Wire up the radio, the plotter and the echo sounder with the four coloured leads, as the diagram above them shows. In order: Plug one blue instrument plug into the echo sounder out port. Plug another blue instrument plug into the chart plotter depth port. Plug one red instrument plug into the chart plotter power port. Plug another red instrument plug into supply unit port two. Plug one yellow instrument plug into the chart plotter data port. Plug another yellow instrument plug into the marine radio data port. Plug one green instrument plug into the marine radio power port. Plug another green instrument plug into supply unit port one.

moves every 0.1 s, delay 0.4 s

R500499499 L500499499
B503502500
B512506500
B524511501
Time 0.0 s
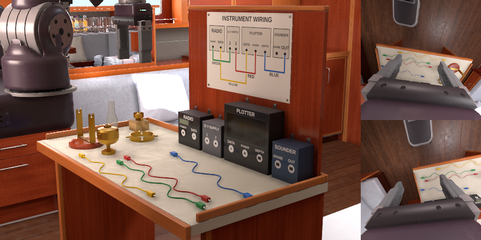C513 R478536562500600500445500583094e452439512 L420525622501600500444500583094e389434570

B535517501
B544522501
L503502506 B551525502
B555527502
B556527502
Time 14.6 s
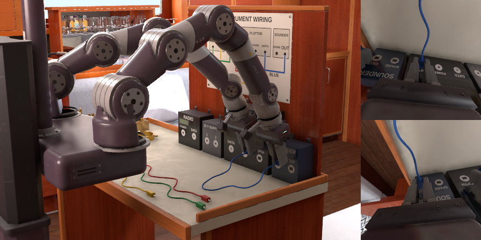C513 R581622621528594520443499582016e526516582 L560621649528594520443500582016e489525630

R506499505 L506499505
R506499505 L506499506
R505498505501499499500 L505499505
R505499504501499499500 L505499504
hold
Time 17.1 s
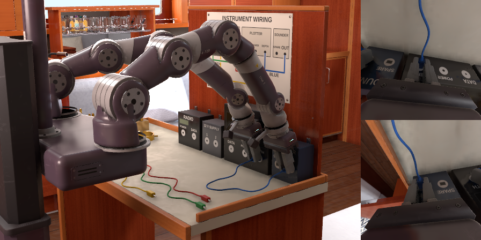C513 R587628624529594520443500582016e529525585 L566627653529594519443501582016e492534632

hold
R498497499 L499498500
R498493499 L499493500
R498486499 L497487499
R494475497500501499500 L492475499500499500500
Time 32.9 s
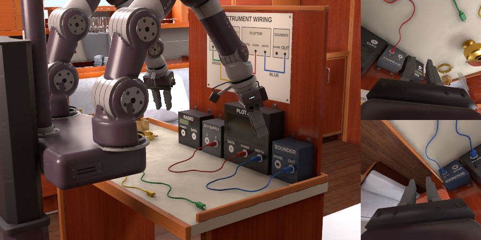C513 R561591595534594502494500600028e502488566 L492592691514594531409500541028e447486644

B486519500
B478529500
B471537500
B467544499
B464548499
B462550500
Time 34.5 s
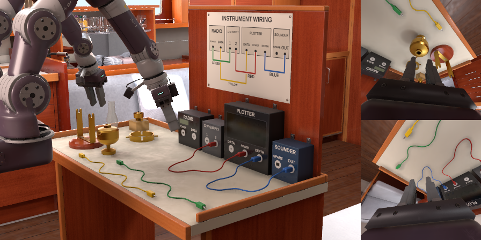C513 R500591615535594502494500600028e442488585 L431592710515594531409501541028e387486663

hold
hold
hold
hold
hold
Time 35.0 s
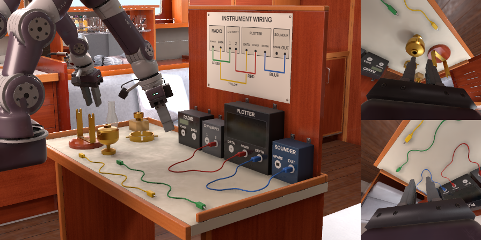C513 R498592615534594502494500600028e438488586 L429592711514594531409500541028e384486664

R499503498500504500500 L498502499500496499500
R496506496500509500500 L494506499500491499500
R493511493500516500500 L490511498500485498500
R491515491500522500500 L487516498499479497500
R490519489500525500500 L485518498500476497500
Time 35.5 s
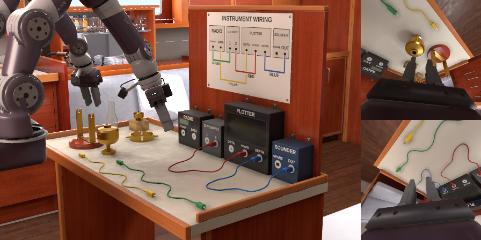C513 R498591615534594502494500600028e438488586 L428592711514594531409500541028e383486664

R490520489500526500500 L484519497500474497500
R490520489500527499500 L484520497500473496500
R489520489500527499500 L484519497501473496500
R488520489500527500500 L484519497502474496500
R489520489500527500500 L485519497502474496500
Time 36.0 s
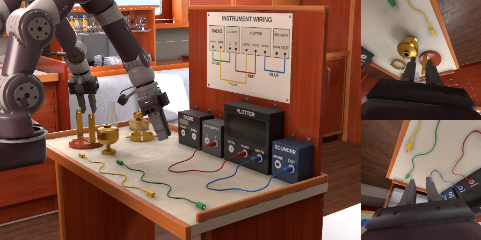C513 R494599612533594491527500596028e440492590 L423599711508594534401504511028e386489665

R490521490500524500500 L487520497501477497500
R491521492500519500500 L489520498501481498500
R494518495501512500500 L493517499501487498500
R497512497501506500500 L497512499501494499500
R498506498
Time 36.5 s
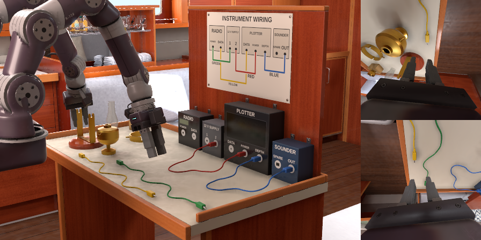C513 R489610606524594475571500571028e444499596 L415611710497593536408512462028e388497667

L499501499500500500500
hold
hold
hold
hold
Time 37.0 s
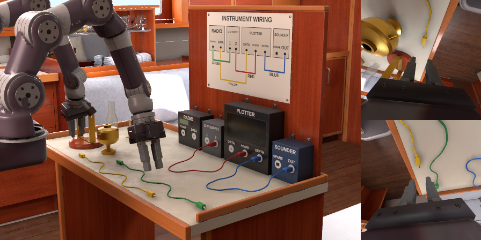C513 R486619604518594471584500554028e448505598 L412619709491593536418514444028e390504668

R500499500 L500499499
hold
L500499500
hold
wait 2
R497507502 L501507496501500499500
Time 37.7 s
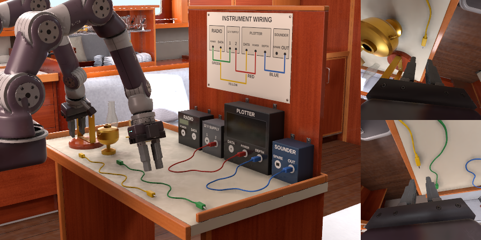C513 R486619604518594472584500555028e448505598 L412619709491593536418514444028e391504669

R495517505 L504516494
R493526507 L507525493501500498500
R492531508500499499500 L508530492501500498500
R495528506 L507527494501501498500
R497522502 L504521498
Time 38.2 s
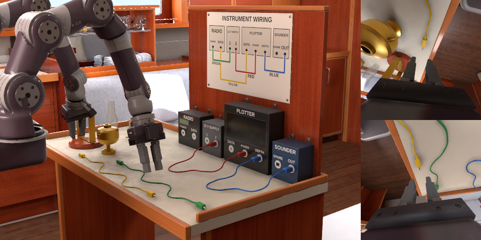C513 R486621605518594472584500555028e448506599 L412621708492593536418515444028e391505668

R498515499e504509503 L501515500e500517500
R499510499 L501509500
R499506499 L501505500
R499504500 L500504500
hold
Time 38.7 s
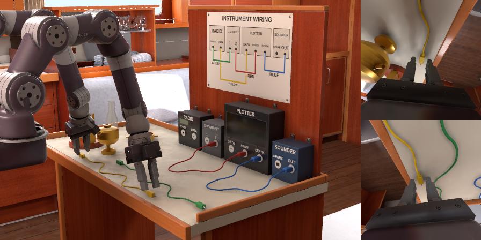C513 R483636608519594471583500555028e451518606 L416635706494593537418517445028e396517668

hold
hold
R500499499500500500472 L500499499500500500472
hold
hold
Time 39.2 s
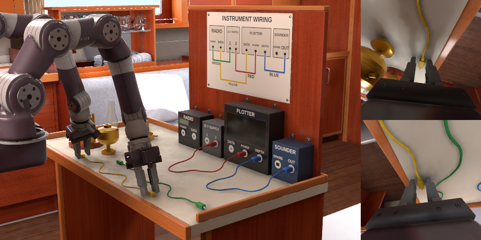C513 R483639608519594471583500555028e452521607 L416638707494593537418517445028e396521669

hold
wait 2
R499491499 L498492499e495495497
R499480500 L497481498
R500466501500497500500 L497465496500503500500
R502455502500493500500 L499455495500507501500
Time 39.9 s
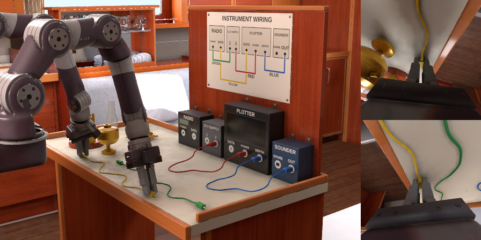C513 R483638608519594471583500555013e452521607 L417638707494593537418517445013e396521669

R504451504499486500500 L505452495499514502500
R506452507499479500500 L511454495499520503500
R507455509499475501500 L515456496499525503500
R507457510499473501500 L517458496499527504500
R507460510500472500500 L517462496499528504500
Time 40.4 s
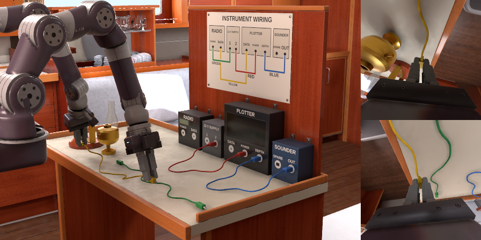C513 R484625609521594473580499560013e447510603 L416624705496592538416518449013e390510665

R506465510500472500500 L517467496499528503500
R506474510500472500500 L518475496500528503500
R506483510500472500500 L518483496500528503500
R506488511500471500500 L518488496500528503500
R505490511500471500500 L517490496501528503500
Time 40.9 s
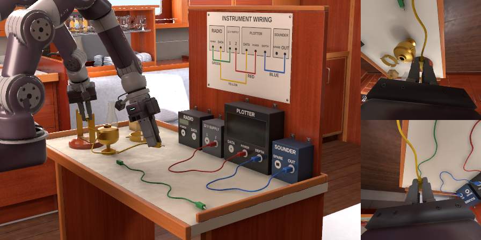C513 R488601614531594485544500590013e437493593 L424601703508593536401512492013e384492660

R504491510500472500500 L517490495502528503500
R504490510500472500500 L516491494502528503500
R504490509500473500500 L515491495502527502500
R504491509500474500500 L514492496501525502500
R502494507500480500500 L511493497501519501500
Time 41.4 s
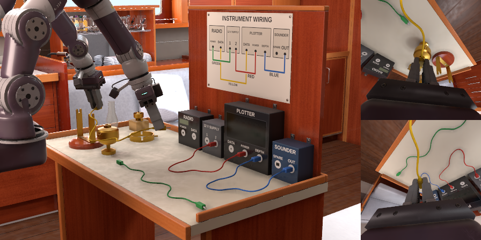C513 R491592620535594503492500600013e434487587 L434592701520594529410506543013e383486659

R501496504500487500500 L507495498501513501500
R500497501 L503497498501507500500
R499498500500498500500
hold
hold
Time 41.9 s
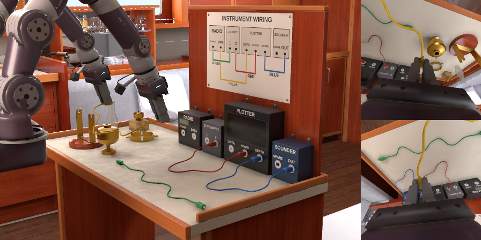C513 R494587625530594518448500585013e436486585 L442588699527594521438501579013e384486660

B501500500
B508500500
B521501500
B535501501
B546501501
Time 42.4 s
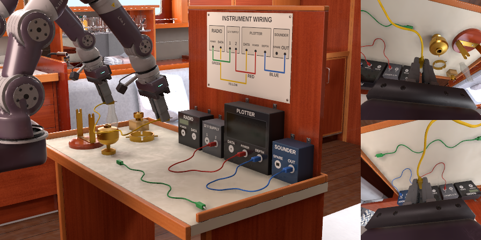C513 R494587625529594519443500582013e436485584 L443587698529594520443500582013e384485660

B552502501
B553502500
B549501500
L496497498500500500500 B542501501
L496497497 B530501501
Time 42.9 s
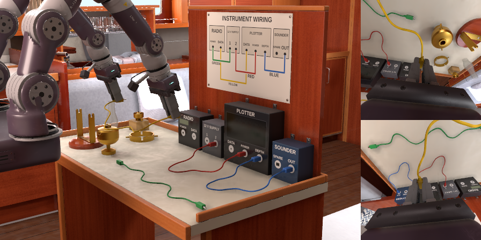C513 R504586633529594520443500582013e447486593 L454587706529594520443500582013e395486668

B515501500
hold
hold
hold
hold
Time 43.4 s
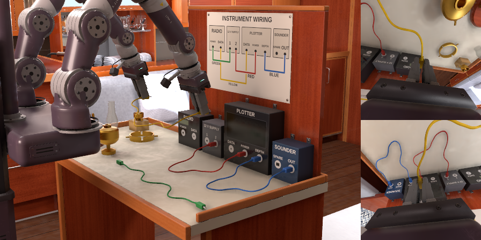C513 R525587649528594519443500582013e466485607 L474587722528594519443500582013e414485682

hold
hold
hold
hold
hold
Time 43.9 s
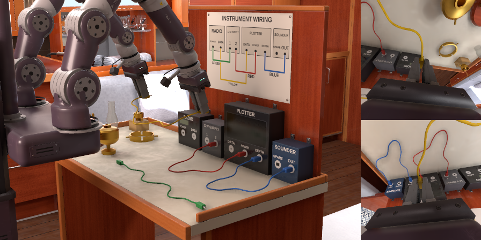C513 R524586648529594519443500582013e467485608 L474587722528594520443500582013e415486683

hold
hold
hold
hold
R502503506 L506503498
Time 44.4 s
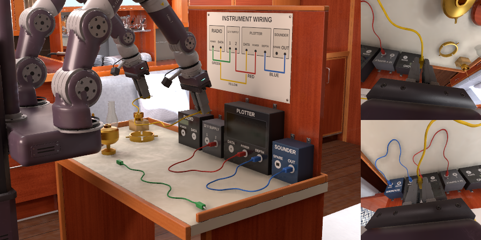C513 R525587649529594519443500582013e467485608 L474587722528594520443500582013e415486683

R506508514 L517508498
R512517526 L531516498
R516523536 L543522497
R518526541 L549525497
R518527541 L549526496
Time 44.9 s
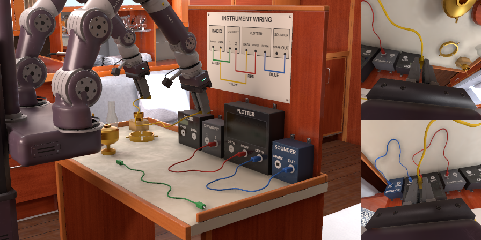C513 R525587650529594519443500582013e468486609 L475588722528594520443500582013e416486683

R515529534 L540527497
R511530525502500499500 L530528498
R508530515 L518529500
R505529508 L509528502
R503522503 L504521502
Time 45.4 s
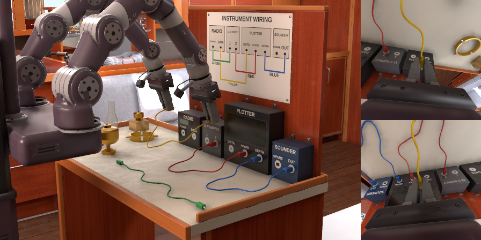C513 R535600669528594519443501582013e479500624 L498600721527594519443500582013e434500687

R501514501 L501513501500500499500
R500506500 L499506500
L499501500
hold
hold
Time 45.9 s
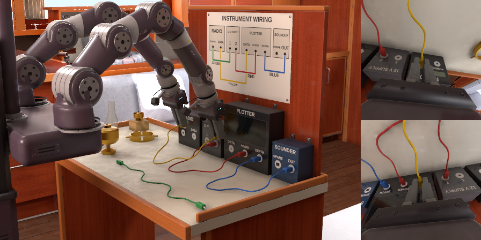C513 R540616677528594520443500582013e486513632 L508615721528594520443500582013e445513689

R500504500 L500504500
R501510500 L501510501
R502516501 L502517502
R503519502 L503520503
R503516502500500500500 L504517503
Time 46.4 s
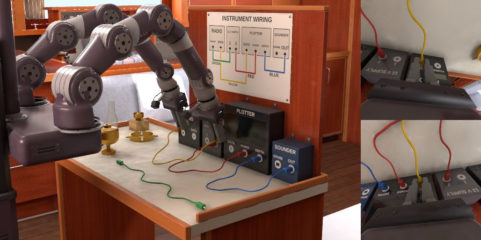C513 R540618677529594520443500582013e486515632 L508617721529594519443500582013e445514690

R504510502 L504510503
R504504503 L505504503
R505500504 L505501504
R506500505 L506499505
R507499505 L506499505
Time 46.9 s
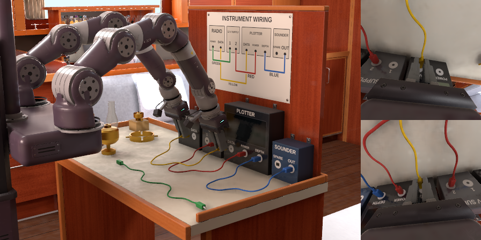C513 R542626678528594520443500582013e489522634 L510626723528594519443500582013e449521692

R506499504 L507499504
R506499504 L507499504
hold
hold
R506500505 L507499505
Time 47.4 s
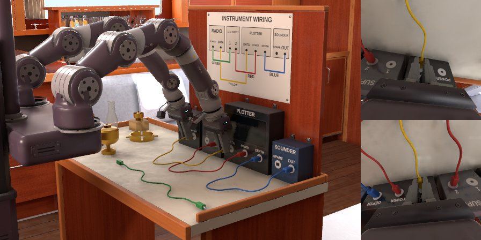C513 R545627680528594520443500582013e491526636 L513627725528594519443500582013e450525693

R510500507 L510499507501500498500
R512500509501500498500 L513500509
R514500510 L515500510502500497500
R512500508502500498500 L512499508
hold
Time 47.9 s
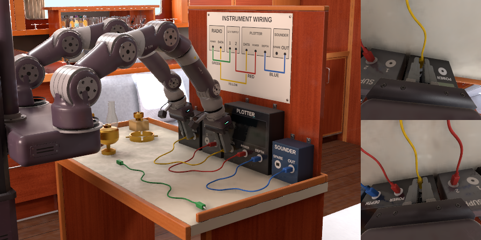C513 R546627681528594519443500582013e491527636 L514627725527594519443500582013e451527693

hold
R510500507
R508500506
R507500505501500498500
R505499504
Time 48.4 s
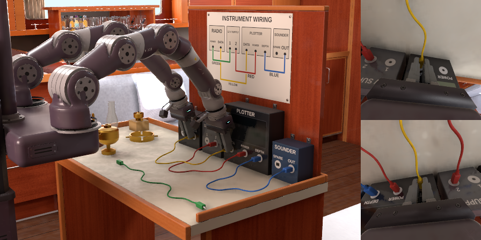C513 R547627681527594519443500582013e492530636 L515627726527594519443500582013e452529694

R505499504501500499500
hold
hold
R503499502 L509499506
R502499501 L505499504
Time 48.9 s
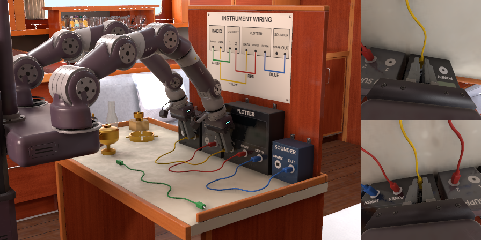C513 R547627681528594519443500582013e492529637 L515627726527594519443500582013e451529694

R500499500 L502499501501500498500
R498499499 L499499499
R498499499500500500500 L498499498
hold
hold
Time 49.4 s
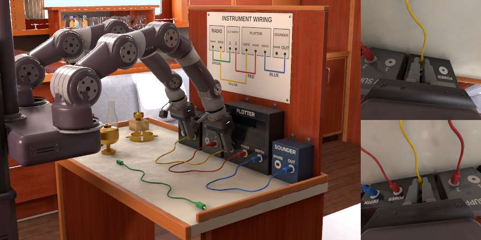C513 R547627681528594520443500582013e492528636 L515627726528594519443500582013e451528694

R498499499500500500512 L498499498500500500512
hold
R499498499 L499497499
R499493498 L499493499
R498487498 L498487499
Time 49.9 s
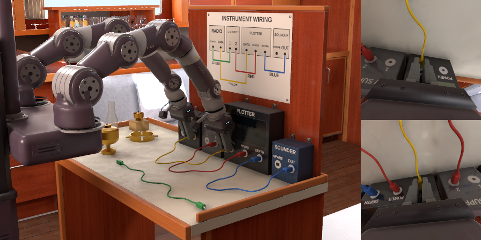C513 R547628681528594520443500582018e491526636 L515627726528594520443500582018e451526693

R495475494500501500500 L494476496500499500500
R492467487500504500500 L489467493500496500500
R490468473500511500500 L480468488500490500500
R488475458499518500500 L472475484500483500500
R488481447499523500500 L467482481500478500500
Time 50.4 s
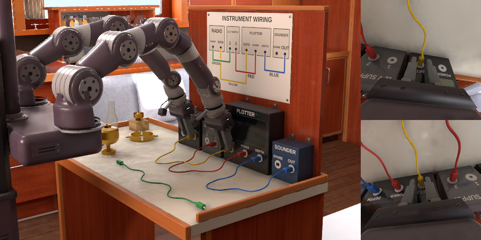C513 R546624681528594520443500582025e491524635 L514623725528594520443500582025e450524693

R489486442500526500503 L464487479500475501503
R489488440500528501500 L464490479500474501500
R488488440499528501500 L463490479500473500500
R488490440499528500500 L463491479500473500500
R487493440499528500500 L462494479500474501500
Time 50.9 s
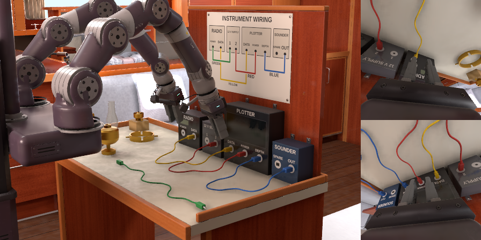C513 R540610661533594511469500595027e484507626 L500610718523594527422501563027e442508686

R487499439499528500500 L462500479500474501500
R487505440499528500500 L463506479500474501500
R486510440499528500500 L463511478499473500500
R486512441499528500500 L463513478499473500500
R486513441499528501500e505505481 L463513478500474501500e501502492
